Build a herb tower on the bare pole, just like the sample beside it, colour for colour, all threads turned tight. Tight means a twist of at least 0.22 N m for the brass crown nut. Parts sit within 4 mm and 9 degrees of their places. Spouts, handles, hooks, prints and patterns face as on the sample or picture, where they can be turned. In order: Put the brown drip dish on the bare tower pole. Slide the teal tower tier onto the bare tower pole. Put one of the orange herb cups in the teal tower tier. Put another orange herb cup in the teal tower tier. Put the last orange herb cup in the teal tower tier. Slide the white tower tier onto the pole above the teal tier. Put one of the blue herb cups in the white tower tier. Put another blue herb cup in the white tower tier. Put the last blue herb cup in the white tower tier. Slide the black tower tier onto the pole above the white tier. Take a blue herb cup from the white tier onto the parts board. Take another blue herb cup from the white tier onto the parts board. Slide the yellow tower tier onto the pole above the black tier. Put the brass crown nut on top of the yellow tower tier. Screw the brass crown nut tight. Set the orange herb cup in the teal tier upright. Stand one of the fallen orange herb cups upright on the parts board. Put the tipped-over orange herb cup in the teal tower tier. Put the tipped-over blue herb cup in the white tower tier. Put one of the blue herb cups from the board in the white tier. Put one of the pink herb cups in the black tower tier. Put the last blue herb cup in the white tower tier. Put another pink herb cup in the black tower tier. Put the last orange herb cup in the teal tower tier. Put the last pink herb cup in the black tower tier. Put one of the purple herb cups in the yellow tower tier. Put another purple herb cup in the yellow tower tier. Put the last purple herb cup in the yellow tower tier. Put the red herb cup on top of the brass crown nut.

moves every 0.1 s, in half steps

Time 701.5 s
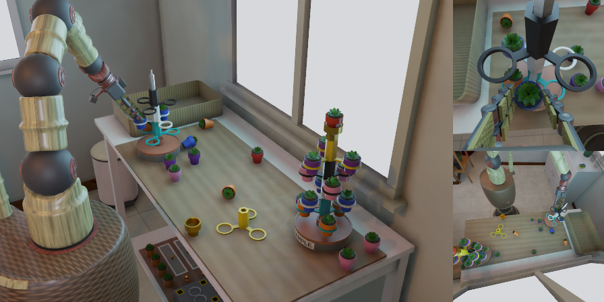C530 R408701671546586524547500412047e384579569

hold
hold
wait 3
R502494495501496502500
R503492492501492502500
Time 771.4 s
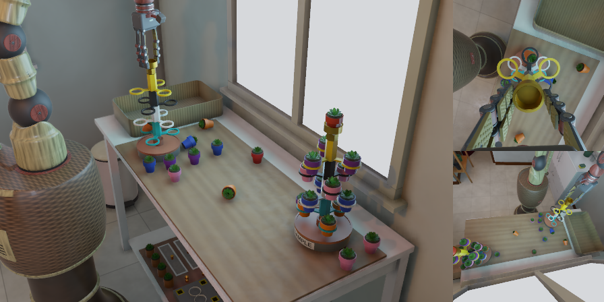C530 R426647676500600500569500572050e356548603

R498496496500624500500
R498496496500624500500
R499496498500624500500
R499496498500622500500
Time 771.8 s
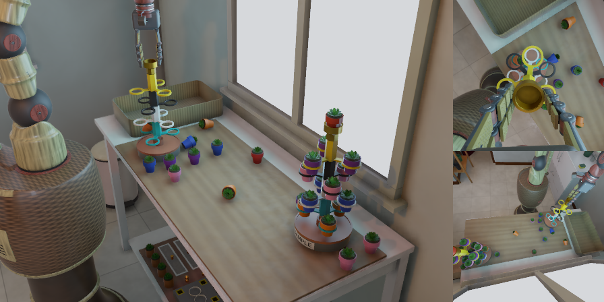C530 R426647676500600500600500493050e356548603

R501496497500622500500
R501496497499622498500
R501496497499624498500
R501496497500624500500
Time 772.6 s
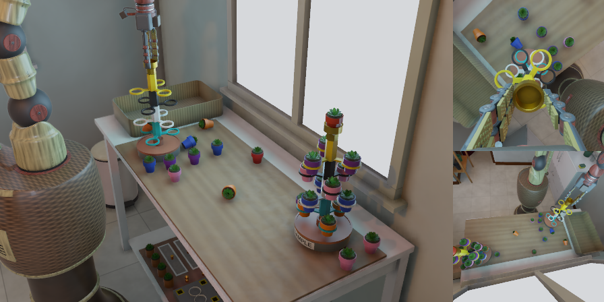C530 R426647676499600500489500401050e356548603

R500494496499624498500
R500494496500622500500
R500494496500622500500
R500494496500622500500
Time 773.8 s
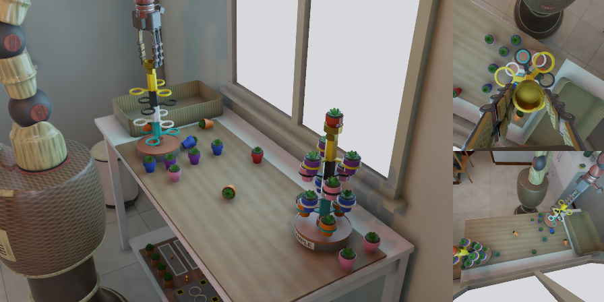C530 R426647676500600500412500547050e356548603

hold
hold
hold
hold
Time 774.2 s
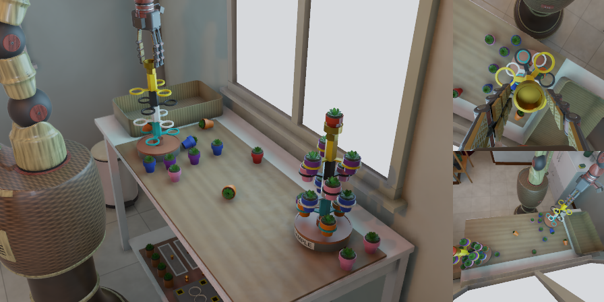C530 R426647676500600500412500547060e356548603

hold
hold
hold
R498498496500476500500
R498498496500448500500
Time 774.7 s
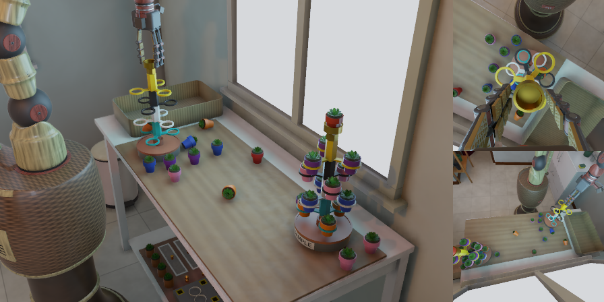C530 R426647676500600500409500542060e356548603

R499498498500414500500
R499496498500392500500
R499496498500380500500
R500496496500378500500
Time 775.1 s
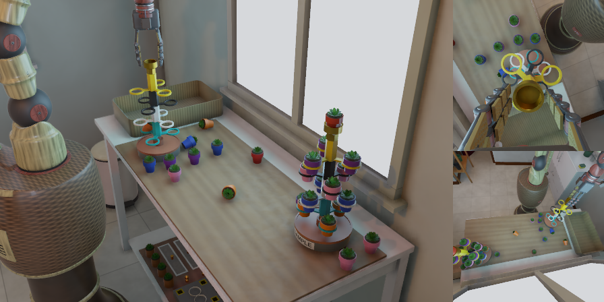C530 R426647676500600500403500474060e356548603

R500498496501378502500
R500498496501378502500
R499498498500376500500
R499498498500376500500
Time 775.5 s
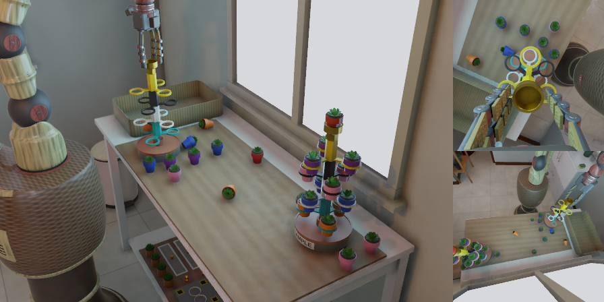C530 R426647676500600500457500410060e356548603

R499498498500378500500
R501498497501378502500
R500496496500378500500
R500496496500378500500
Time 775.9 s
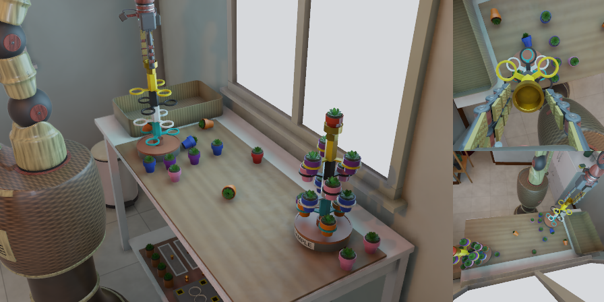C530 R426647676500600500541500409060e357548604

R498496496500378500500
R499498498501376502500
R499498498500376500500
R501498497500378500500
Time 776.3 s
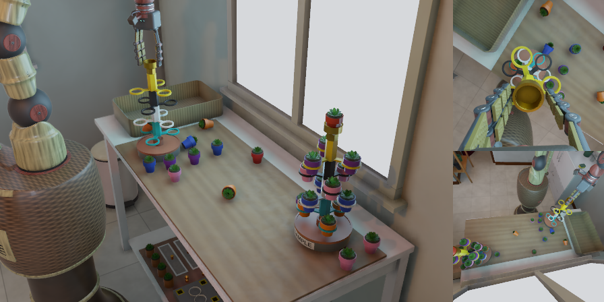C530 R426647676500600500596500472060e356548604

R499498498500378500500
R501498497501378502500
R499498498500378500500
R500496496500378500500
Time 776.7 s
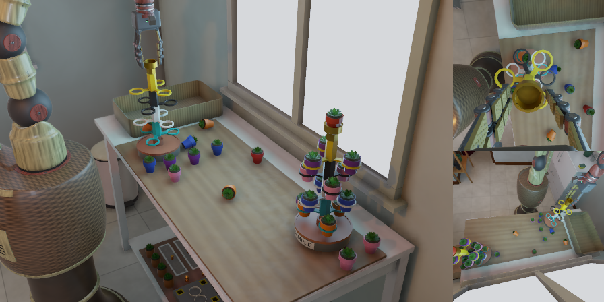C530 R426647676500600500589500545060e357548604

R498496496500376500500
R498496496501376502500
R499498498501378502500
R501498497503382501500
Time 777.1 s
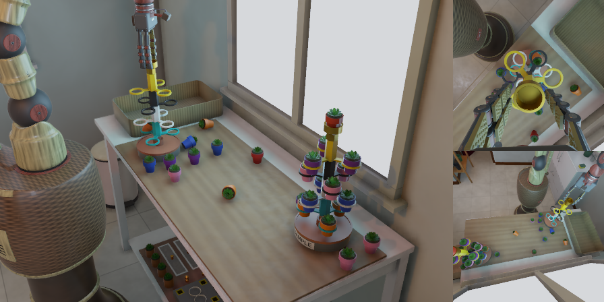C530 R426647676500600500512500599060e356548604

R501498497502396499500
R498498496500418500485
R499496498500448500500
R499496498500472500500
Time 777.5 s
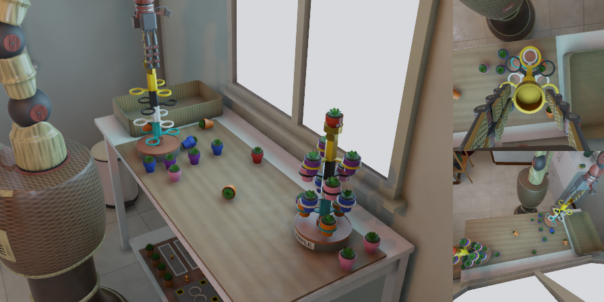C530 R426647676500600500455500589060e356548603

hold
R498498496500496500500
hold
hold
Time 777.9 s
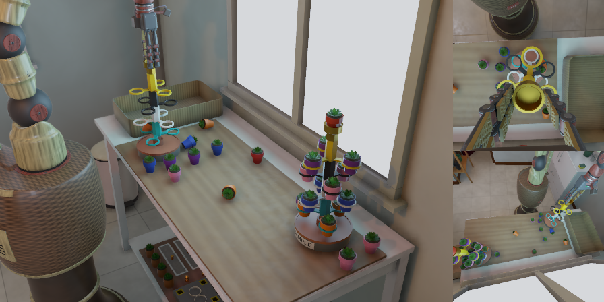C530 R426647676500600500450500587050e356548603

hold
hold
R501498497500524500493
R501498497500552500504
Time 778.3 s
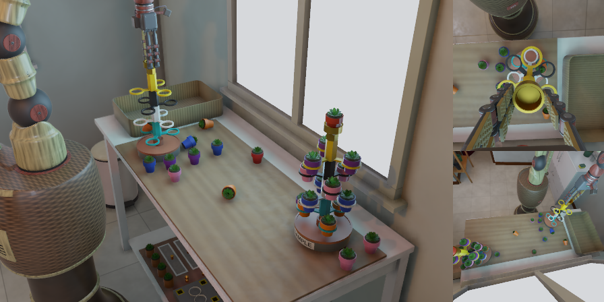C530 R426647676500600500455500589050e356548603

R501498497500586500500
R501498497500608500500
R501498497500620500500
R500498496499622498500
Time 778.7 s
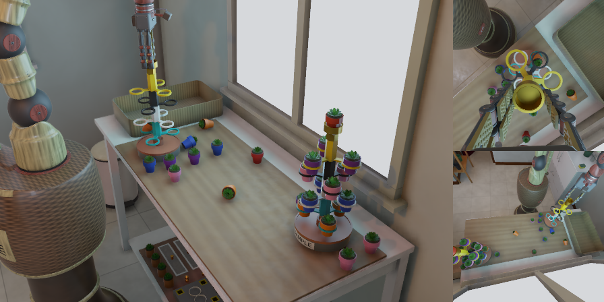C530 R426647676500600500523500597050e356548603

R500498496499622498500
R500498496500622500500
R500496496500622500500
R500496496500624500500
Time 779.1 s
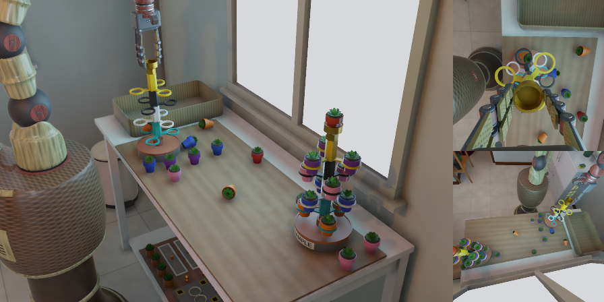C530 R426647676500600500589500546050e356548603

R500496496500624500500
R500496496500622500500
R500496496500622500500
R500496496499622498500
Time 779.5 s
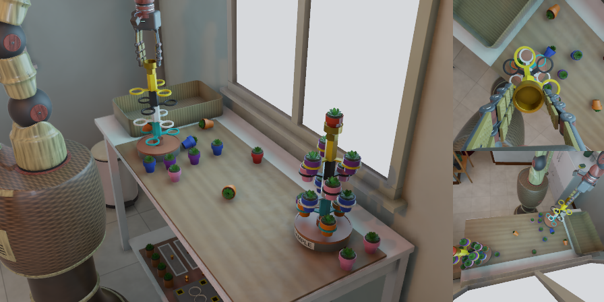C530 R426647676500600500593500463050e356548603

R500496496499622498500
R500496496500622500500
R500496496500624500500
R498496496500624500500
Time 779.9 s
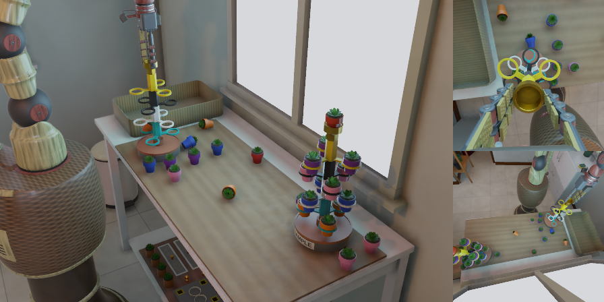C530 R426647676500600500532500405050e356548603

R498496496500622500500
R498496496500622500500
R498496496498622501500e508494507
R498496496498624501500
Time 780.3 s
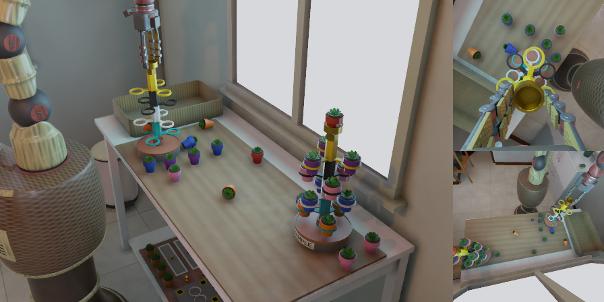C530 R426647676500600500449500414050e356548603

R498496496500622500500
R498496496500622500500
R499496498500622500500
R499496498500620500500
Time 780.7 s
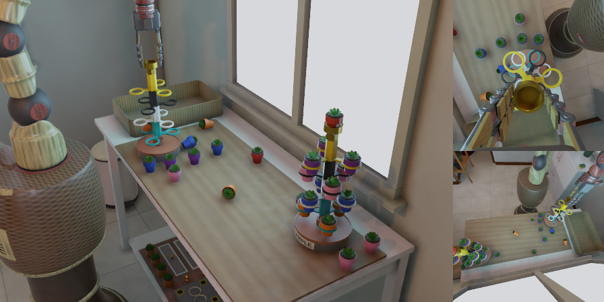C530 R426648676500600500401500483050e356547603

R499496498500604500500
R501496497500582500500
R501496497500552500500
R501496497500528500518
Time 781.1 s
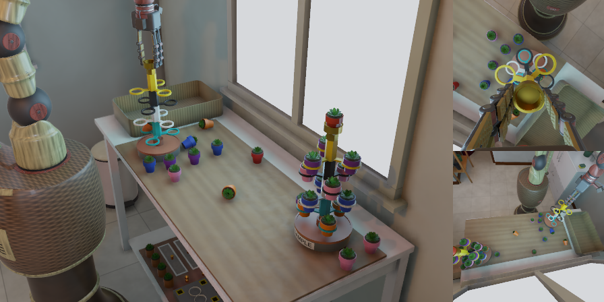C530 R426648676500600501409500541050e356547603

R501496497500512500500
hold
hold
hold
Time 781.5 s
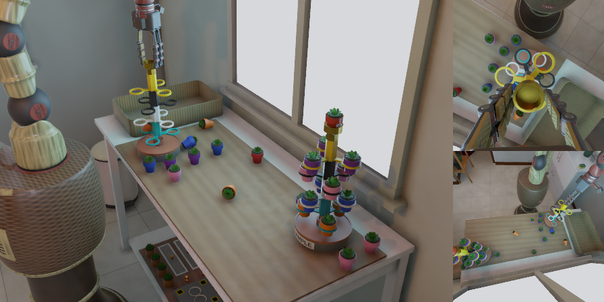C530 R426647676500600501411500546056e356547603

hold
hold
hold
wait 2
R498484501
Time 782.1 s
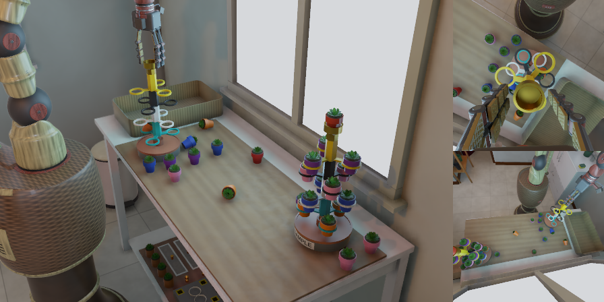C530 R426647676500600500411500546068e356547603

R496472506498496501500
R489458519495488503500
R477454531491478504500
R460462546487466504500
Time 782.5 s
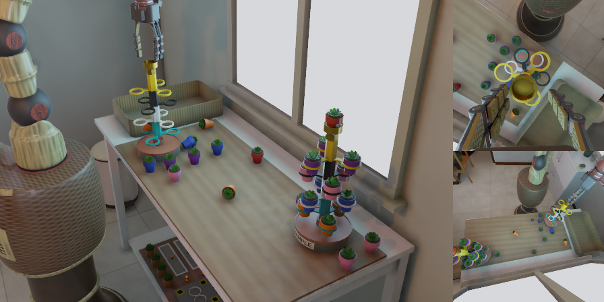C530 R424640679499600497408500539068e357547605

R446480553482454504504
R442506555478448504500
R442528551478448504500
R446548544479448503500
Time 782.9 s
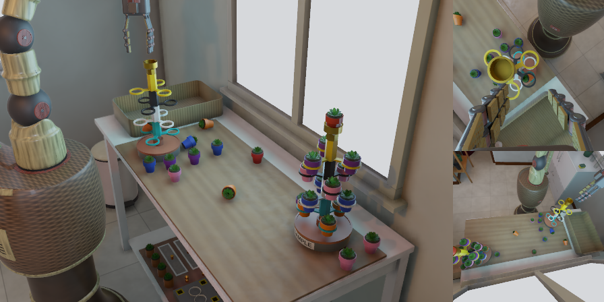C530 R413641691500598482400501506069e360549616

R450558538480448501500
R457562530479448497500
R465562524479448494500
R477564516479448494500
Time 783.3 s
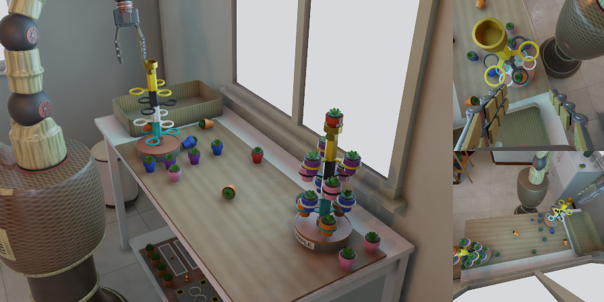C530 R404653698511594468405501469072e359553628

R487566506481448494500
R505580488485454492500
R519592475488460490500
R528594466491470491500
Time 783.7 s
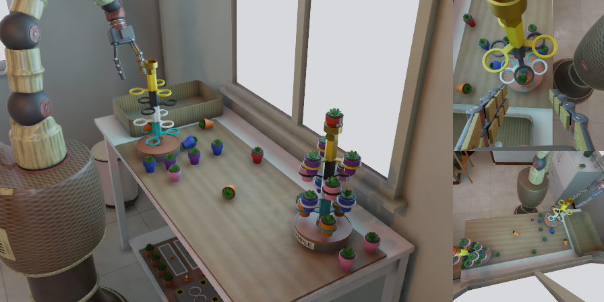C530 R404670698528589463421500439072e358557635

R529582468495478494500
R523558473496486497500
R515534481499492498500
R506512490
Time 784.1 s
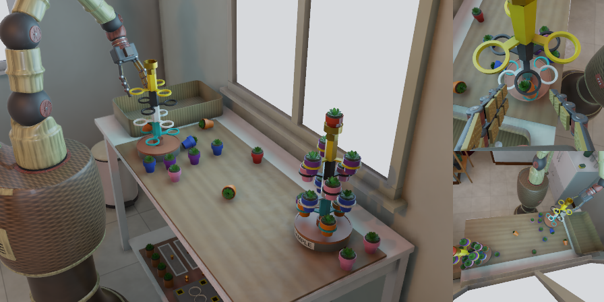C530 R408684693535586464428500430072e359560638

R502502495
hold
hold
hold
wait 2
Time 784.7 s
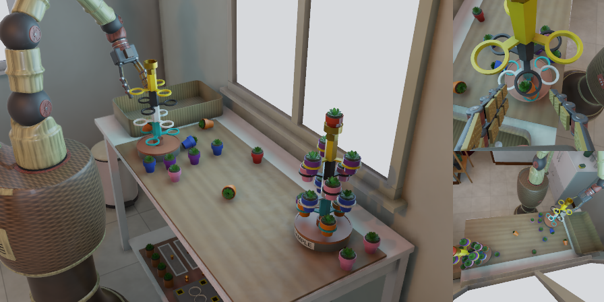C530 R409684693535586464428500430072e359560638

R503498496
hold
hold
hold
R501502493e501516502
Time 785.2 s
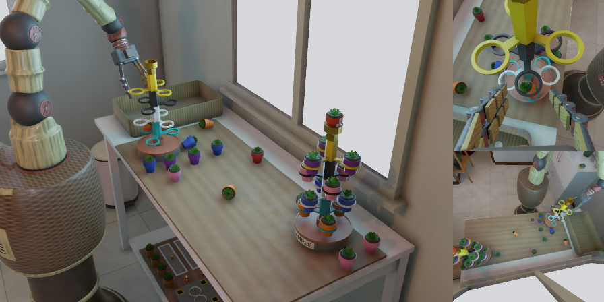C530 R409684693535586464428500430072e360560638

R504510489
R506524481
R509528478
R506530477
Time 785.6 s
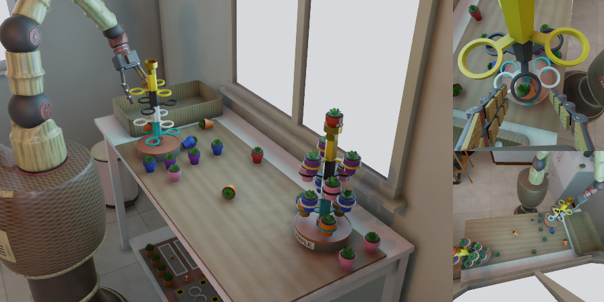C530 R410690689535586464428500430072e360563638

R503518483
R497506488501500502500
R495500489
R495496489
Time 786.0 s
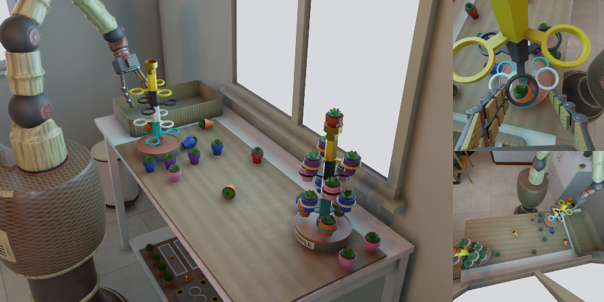C530 R410692688535587464428500430072e360563637

R496496491
hold
R498498496
hold
hold
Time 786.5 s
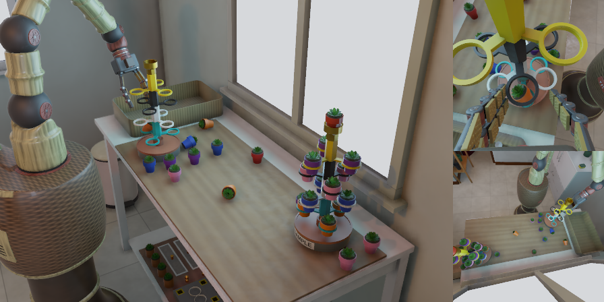C530 R409692687535587464428500430072e360563637

R500486504500498500500
R500470513501494502500
R502446530504484503500
R501426544505474506500
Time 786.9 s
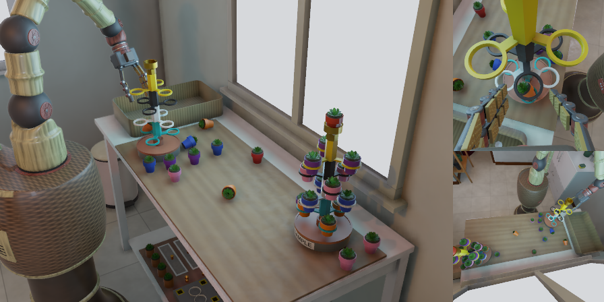C530 R409685691536588468434500425072e359561635

R501412553509460509500
R500412554509450513500
R498424546508444516500
R498434541508440516500
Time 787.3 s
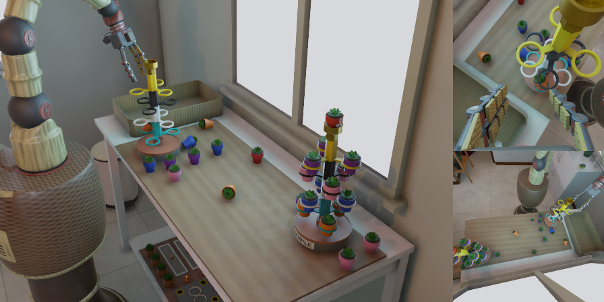C530 R409669702535592486464499407072e356555626

R496446533506440517500
R496448529504440518500
R498452523503438519500
R502454521500438518500
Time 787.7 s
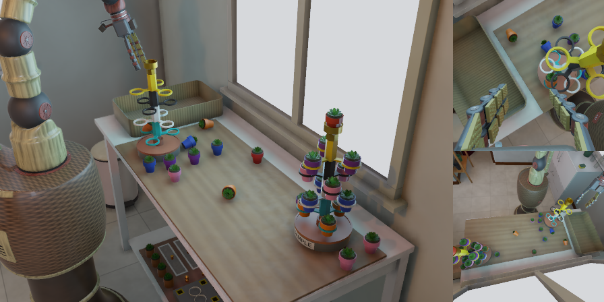C530 R408659708526597502507500400072e355552618

R507458514498438519500
R515462504495438518500
R528466489494438519500
R538472473491440518500
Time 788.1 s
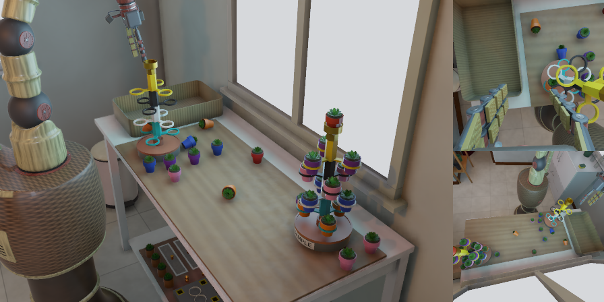C530 R412652709511599506549500413072e357551616

R541478462490440516500
R541484456489438514500
R538488450487438511500
R537492448485438510500
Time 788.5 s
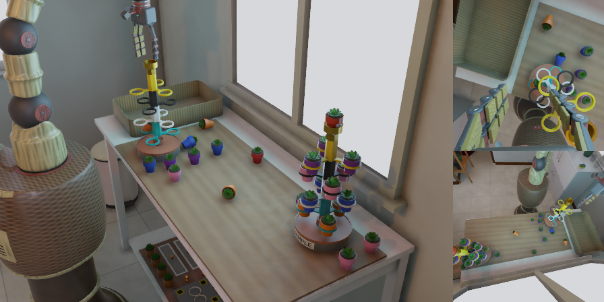C530 R420649700500600501581500441072e362551617

R533510446484440508500
R531532449484442508500
R525558456485450505500
R519570466488460503500
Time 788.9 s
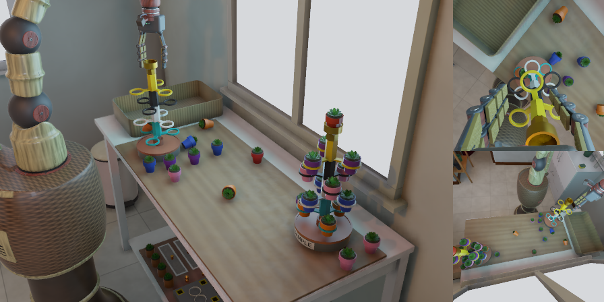C530 R426658691497599490597500476072e367553620

R510560479492474502500
R505540487496486500500
R501518493
hold
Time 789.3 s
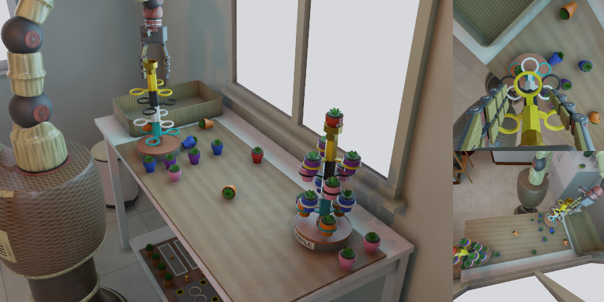C530 R427665689498599486599500485072e370555623

R498496496
hold
hold
hold
R505512496
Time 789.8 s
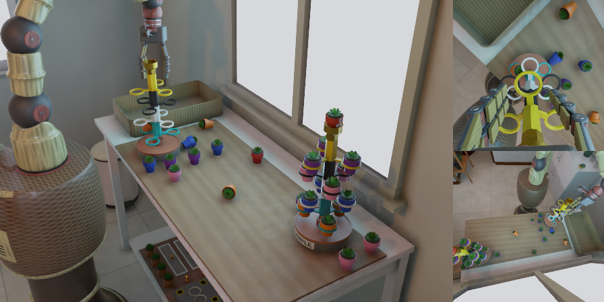C530 R427665689498599487599500484072e369555623

R507526492
R508534489
R510530488499498498500
R509518491
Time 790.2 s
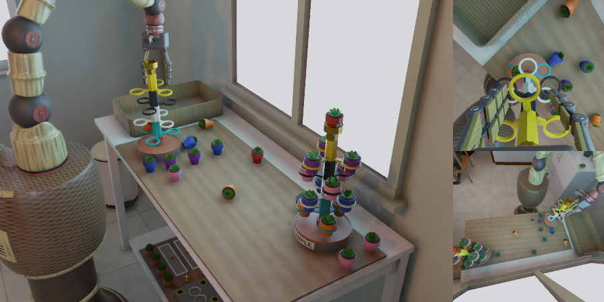C530 R429672688498599486599500485072e371556624

R506506495500500500500
R507496496
R507496496
hold
